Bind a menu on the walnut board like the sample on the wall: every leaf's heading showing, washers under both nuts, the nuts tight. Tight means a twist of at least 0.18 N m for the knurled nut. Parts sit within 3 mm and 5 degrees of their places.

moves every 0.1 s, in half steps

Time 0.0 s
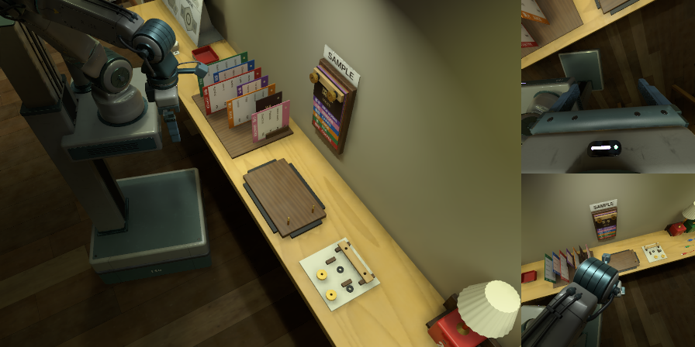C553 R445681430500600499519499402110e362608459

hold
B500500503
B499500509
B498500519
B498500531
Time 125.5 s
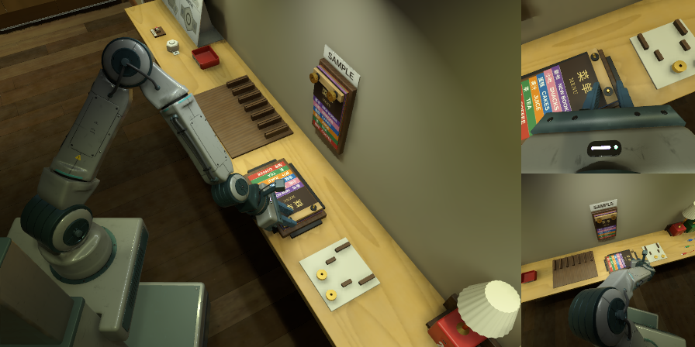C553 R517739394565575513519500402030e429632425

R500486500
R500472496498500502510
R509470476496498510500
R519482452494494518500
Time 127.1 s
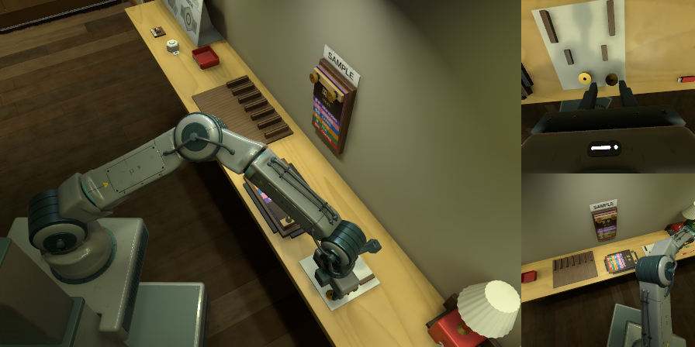C553 R539739345500600500546500411040e468654391

R506502488e510520492
hold
hold
hold
hold
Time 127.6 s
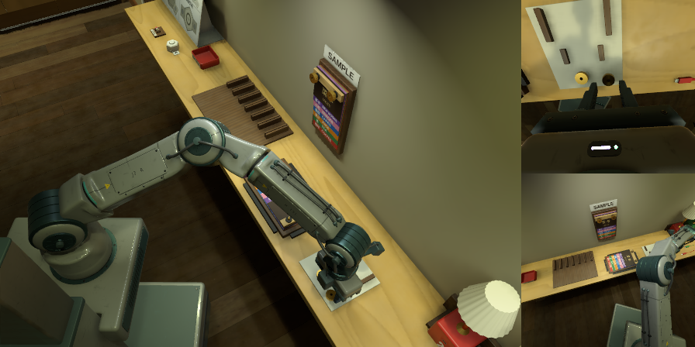C553 R539740344498600500547501412040e469656390

hold
R500510500
R502520500
R502532500500500498500
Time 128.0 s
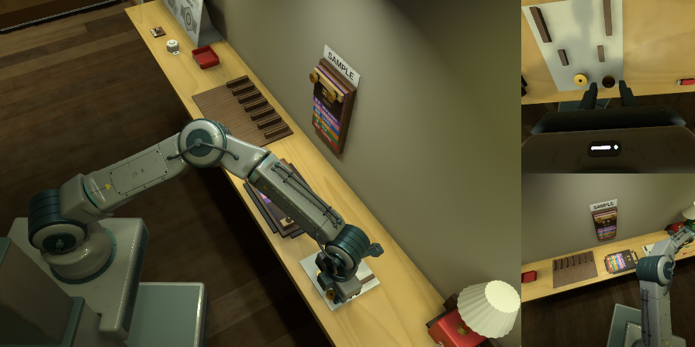C553 R539742344498600500547500412040e470657390

R504534500
R500528500
R500518500
hold
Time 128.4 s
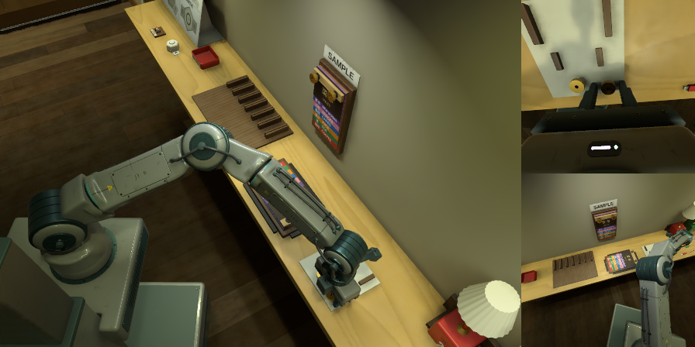C553 R540747344499600500547500412040e471659390

hold
R500500500
R500500500500500500460
hold
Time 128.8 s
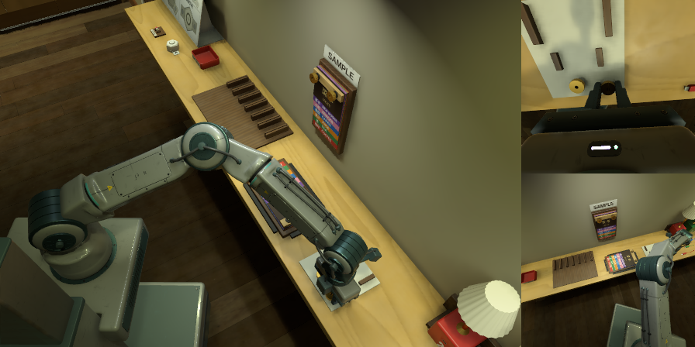C553 R540747344499600500547500412025e471660390

hold
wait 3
R500484500
R498470506500498500500
R495462528500488500500
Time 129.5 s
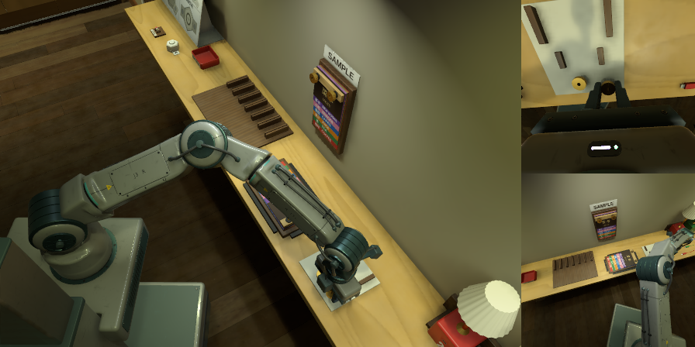C553 R539744345499600500548500412024e470658390

R493468554500476500500e479476534
R492472576500466500500e475476545
R492476584500462500500
R492478588500458500500
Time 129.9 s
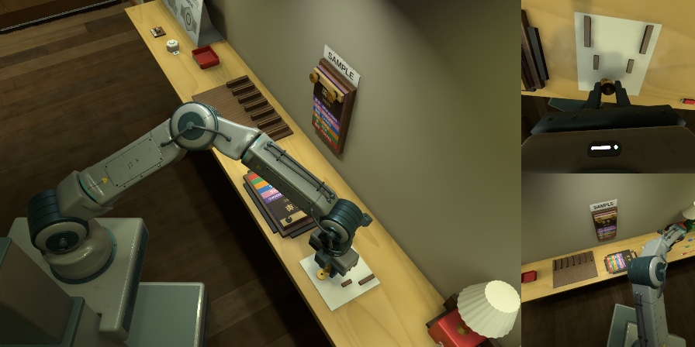C553 R538738360500600500567500426024e465653398

R492482590500458500500
R490480590500458502500
R490480590500460502500e469482539
R490480590502460500500e469484539
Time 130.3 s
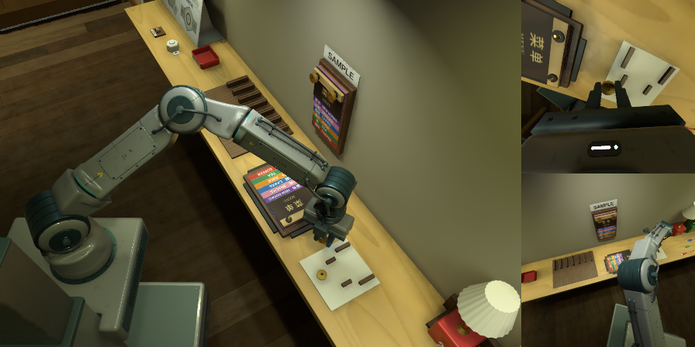C553 R536734378499600499586500448024e459648406

R488480588502460500500
R488480588500460500500
R490480586500460500500
R490484582500462500500
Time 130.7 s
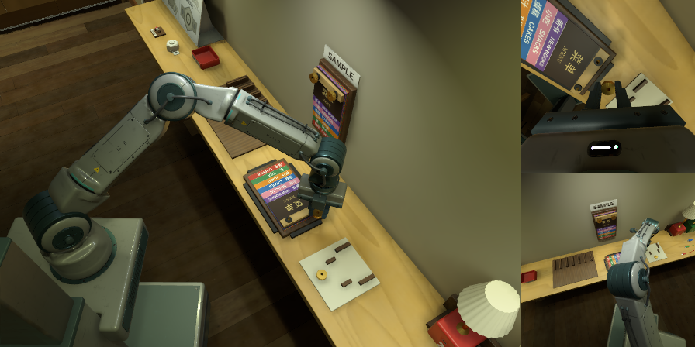C553 R534731395499600500597501474024e453645412

R492484568500468500500
R495488548500478500500
R497494532502486500500
R498498514
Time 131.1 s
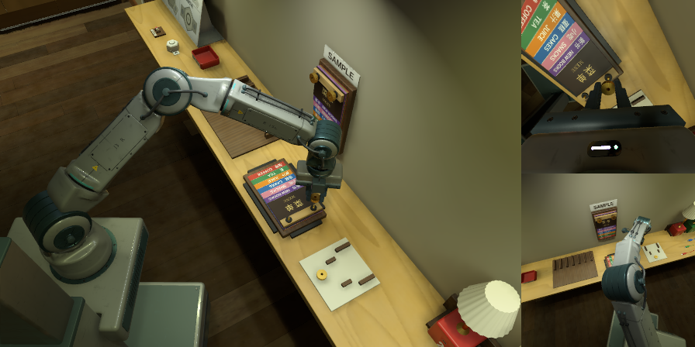C553 R533729404499600500599501489024e450643415

hold
hold
hold
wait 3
R500504498e502508508
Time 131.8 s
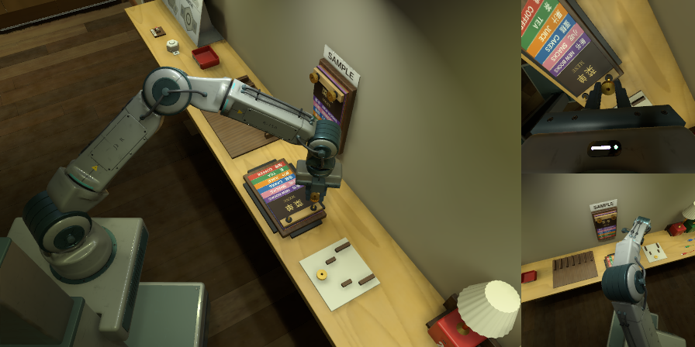C553 R532729404499600500599501489024e450643415

R500512498498500500500e504512508
R502528498e506516506
R502536498e510518504
R502534498
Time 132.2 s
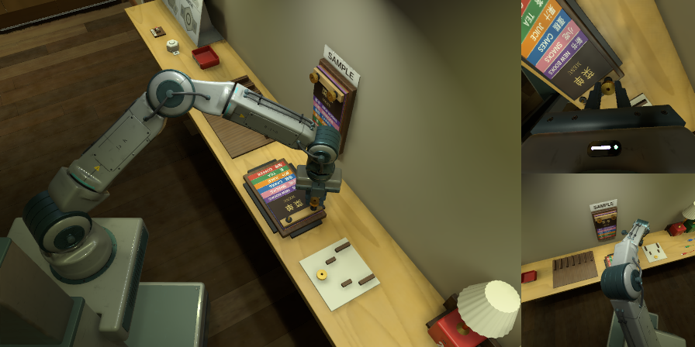C553 R533734404499600499599501489024e451646416

R500526500
R500518500
R500510500
hold
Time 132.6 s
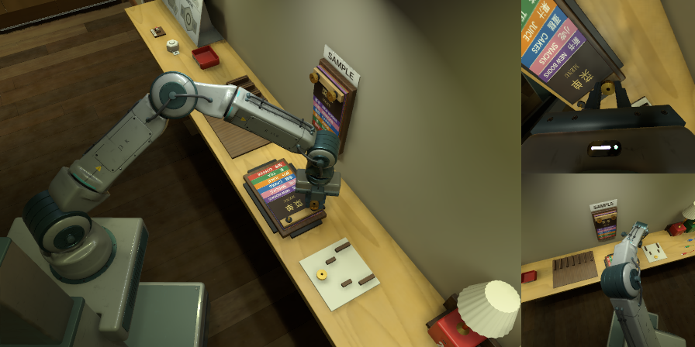C553 R533738404499600499599501489024e452647417

hold
R500502500500542500500
R502500500500586500500
R502500500500612500500e495526526
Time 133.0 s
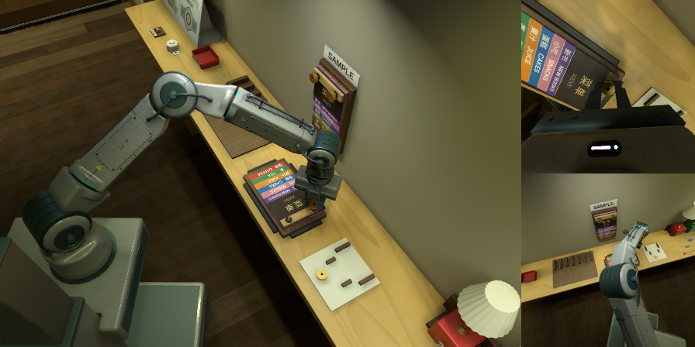C553 R533738404499600500588501453024e452649418

R502500500500614498500
R500500500498614498500
R500500500498612500500
R500500500500612500500e498528522
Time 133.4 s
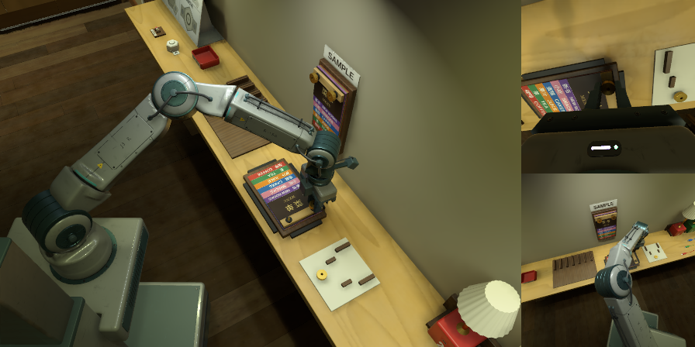C553 R533738404499600499530500404024e451653422

R500500500500614500500
R500500500498614500500
R500500500500612498500e498524518
R500500500498612498500
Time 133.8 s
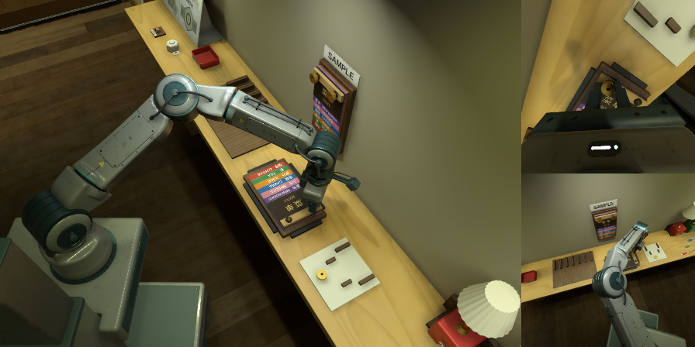C553 R533738403499600499453499412024e451658426

R500500500498612500500
R500500500500614500500e500524512
R500500500500614500500
R500500502500614500500
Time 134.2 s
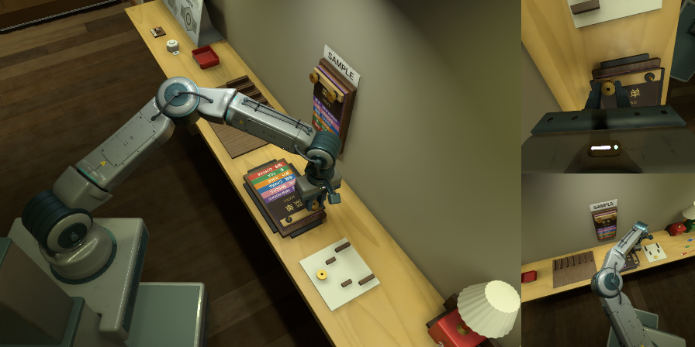C553 R533738403499600499404499471024e451663429

R500500502500612498500e500522512
R500500502500612498500
R500500502500612498500
R500500502500614498500e500522510
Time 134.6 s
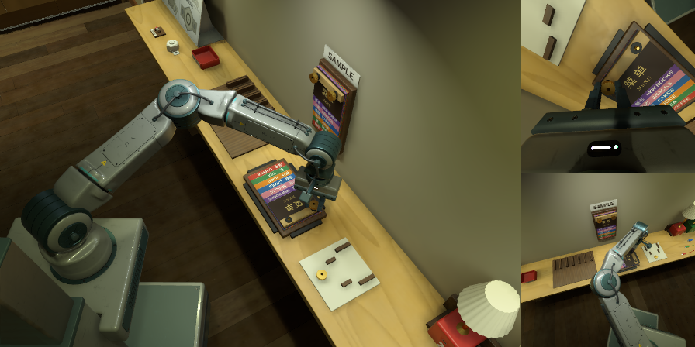C553 R533738403499600499411499546024e450667431

R500500502500614500500
R500500502498612500500
R500500502498612498500e502520508
R500500504500612498500
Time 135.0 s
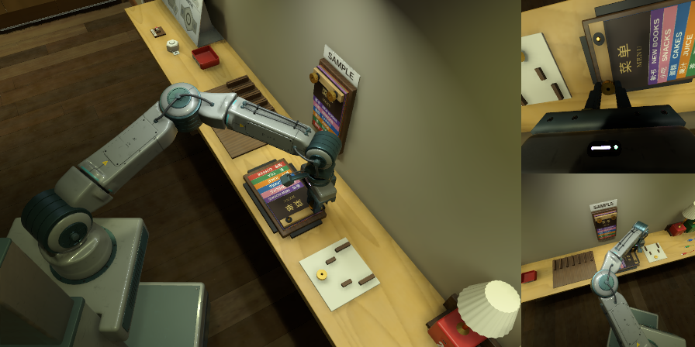C553 R533738403499600499470500595024e450671432

R500500504500606498500
R500500502500570500500e500512504
R500500502500530500500
hold
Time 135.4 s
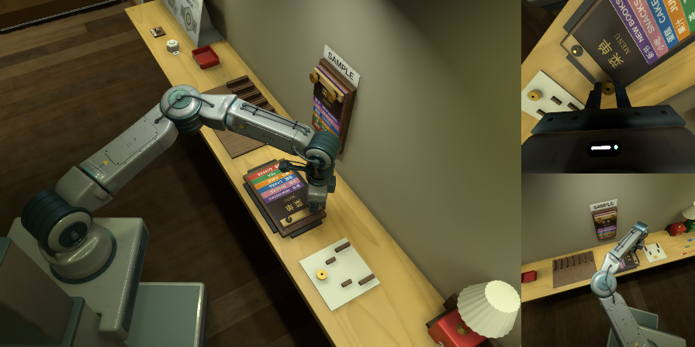C553 R532738403499600500511501599024e450673433

hold
R500502502500498500511
hold
hold
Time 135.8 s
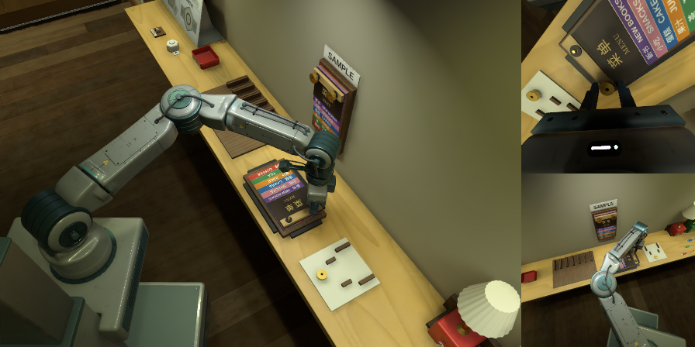C553 R533738404499600499510501599035e450673433

hold
R500498500500492500500
R500498500500454500500
R500500500500412500500e500488496
R500500498500388500500
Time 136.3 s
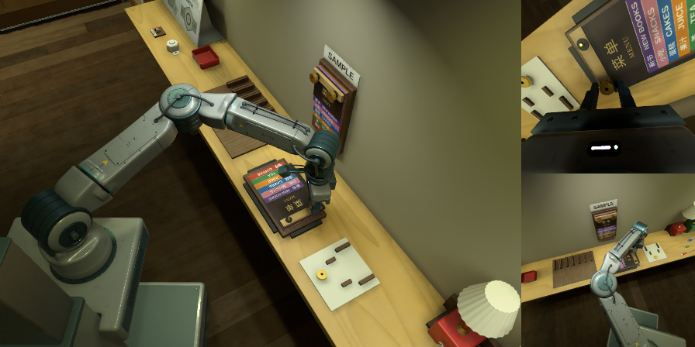C553 R533738404499600499481500598035e450672433

R500500498500382500500e502486494
R500498498500382500500
R500500498500382500500
R500500500500382502500e500482492
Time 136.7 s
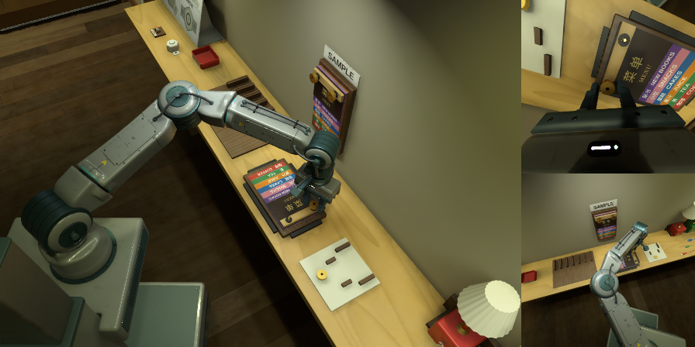C553 R533738404499600499415500553035e450668431

R500500500500382502500
R500502500500382502500
R500500500502382500500e500478490
R500498500500380500500
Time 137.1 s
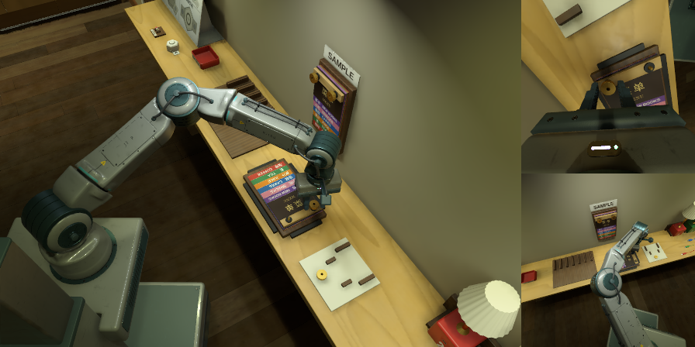C553 R533738403499600499403499475035e450664429

R500498500500380500500e500480490
R500498500500382500500
R500500498500382500500
R500500500500382500500e502478486
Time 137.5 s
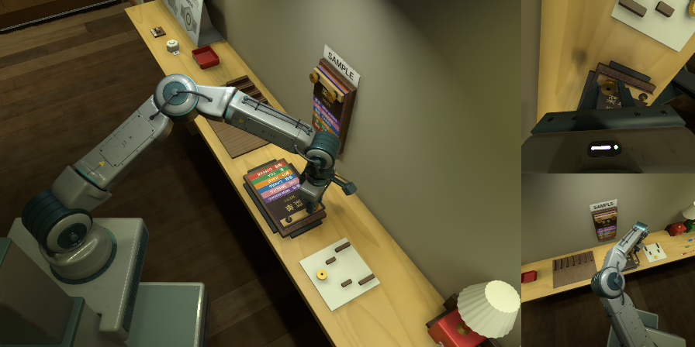C553 R533738404500600499453499412035e450659427

R500500500500382502500
R500500500500382502500
R502500500500382500500e502476482
R500500498500382500500
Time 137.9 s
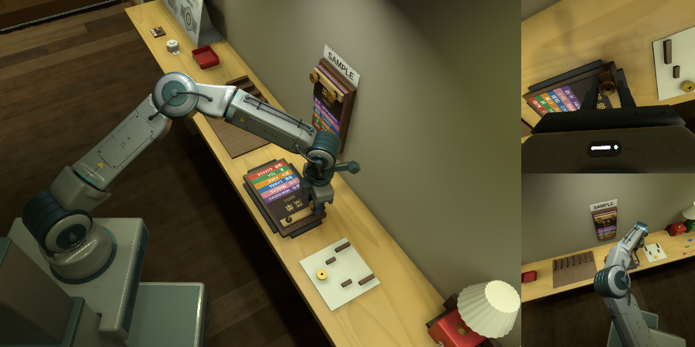C553 R533738404499600499533500406035e451654423

R500500500500382500500
R500498500500382502500e502478478
R500498498500382500500
R500502500500380500500
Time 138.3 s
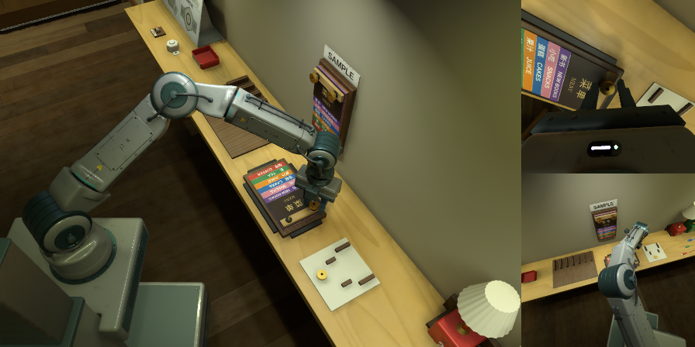C553 R533738404499600499592500460035e452650419

R500500498500382500500e505478474
R500500500500382502500
R500500502500382502500
R500500500500382500500e505478472
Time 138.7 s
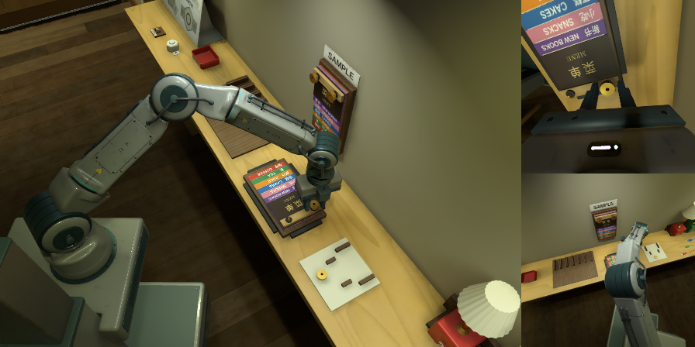C553 R533738404499600499592501540035e453645413

R500498498500388500500
R500500500500426500500
hold
hold
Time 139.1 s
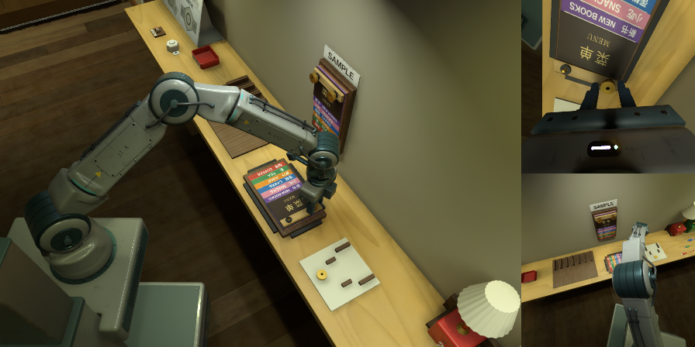C553 R533738404499600499558501581035e454643409

R498500500500500500465
hold
hold
hold
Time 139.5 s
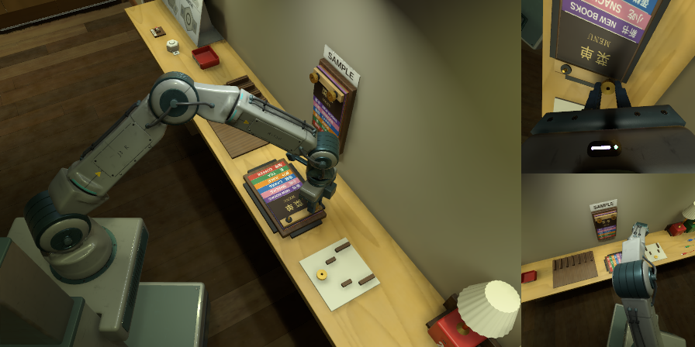C553 R533738404499600499558501581024e453642409

R500500500500508500500
R500500500500546500500e498510516
R500500500500588500500
R500500502500614500500e493522532
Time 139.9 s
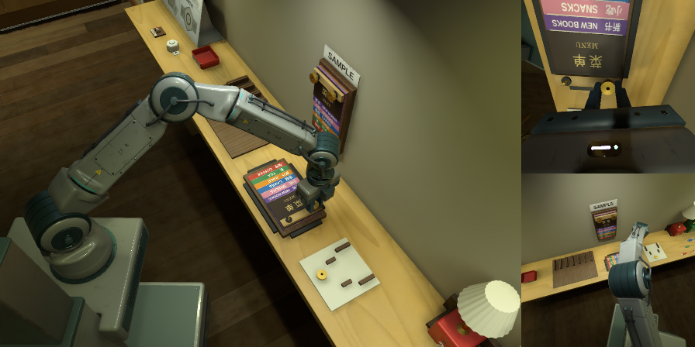C553 R533738403499600499585501552024e453644411

R500500502500618498500
R500500502500618498500
R502500502500618498500e495524530
R502500502500618498500
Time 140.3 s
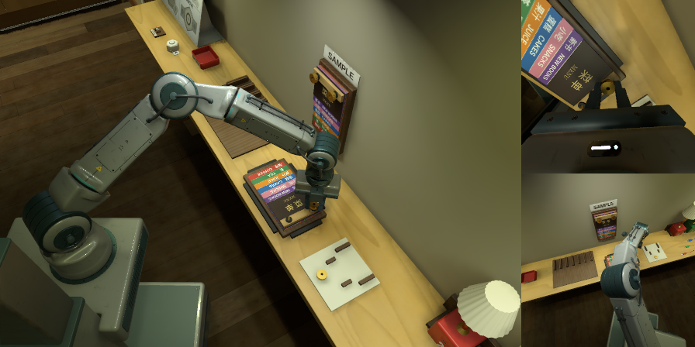C553 R532738403499600499596501473024e452648417

R504500504500618498500
R504500504500618498500e497526524
R504500502500620498500
R504500502498620498500e497530524
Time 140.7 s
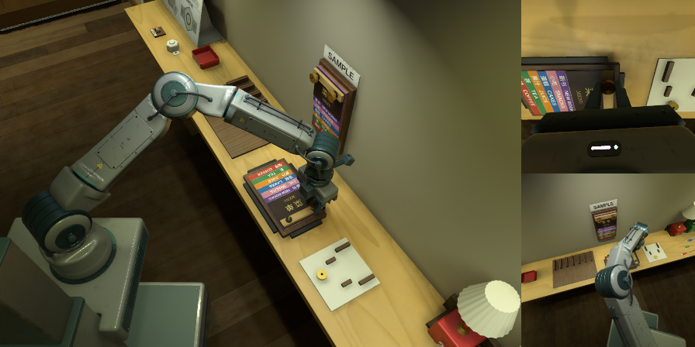C553 R532738403499600499545500411024e451653422

R506500502500618498500
R506500502498618498500e498528520
R506500502498618498500
R506500502498618498500e498530520
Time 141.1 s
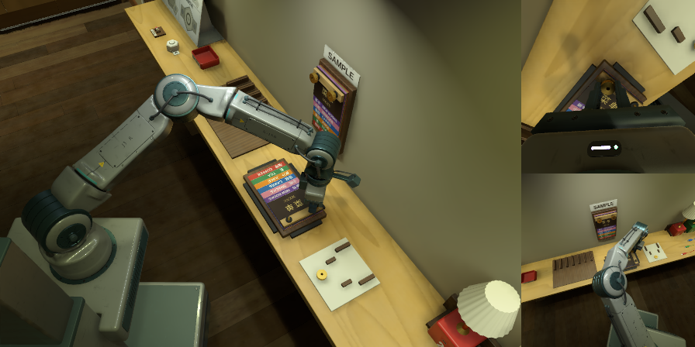C553 R532738404498600499466499406024e451658426

R504500500500618496500
R504500500498618498500
R504500500498618498500e500526514
R504500500498618498500
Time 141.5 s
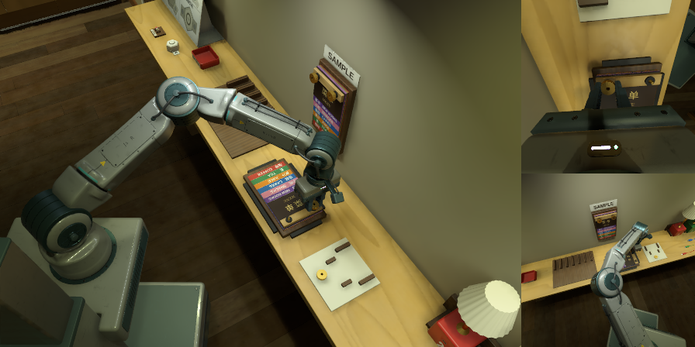C553 R533738404499600499408499461024e451663429

R504500500498620498500
R502500500500620498500e500522510
R502500500500618498500
R502500500498618498500e500524510
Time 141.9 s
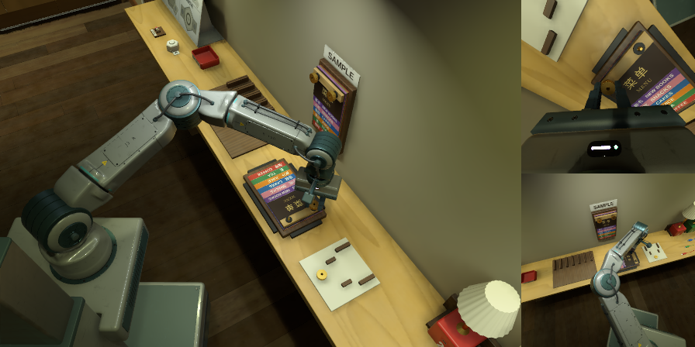C553 R533738404499600500409499541024e451667431

R500500500498618498500
R500500500498620498500e500524510
R500500500500618500500
R500500500500618500500e500520506
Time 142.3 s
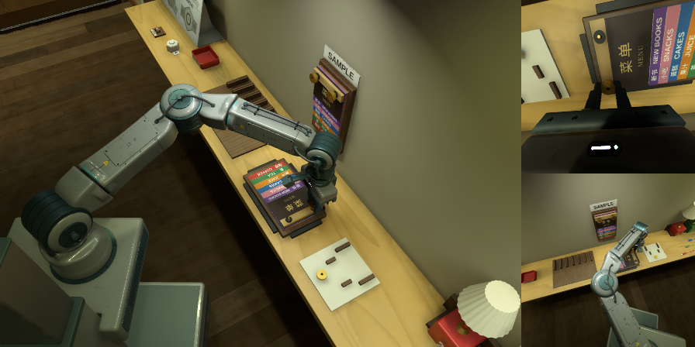C553 R533739404499600500468500595024e451671432

R500500500498612498500
R498500502498574500500
R498500502500530500500
hold
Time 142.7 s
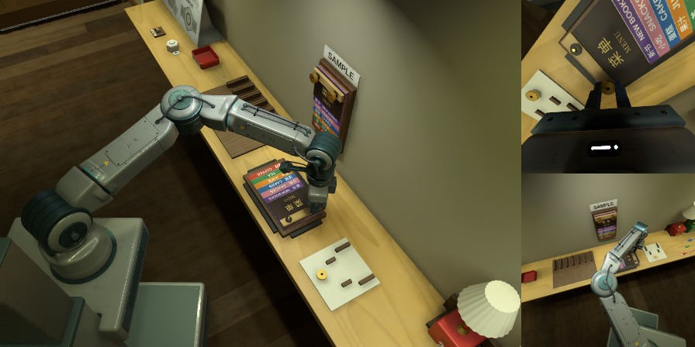C553 R533739403499600500511501599024e451673433

R500500502500500500500
hold
hold
R500500502500498500511
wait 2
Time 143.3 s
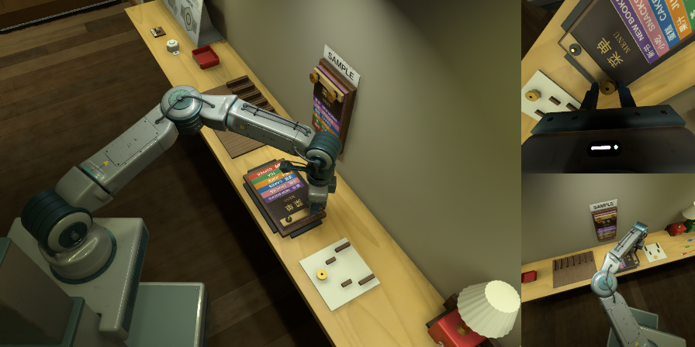C553 R533739404499600499511501599035e451673433

hold
R500500498500476500500
R500500498500432500500e500496498
R498498498500396500500
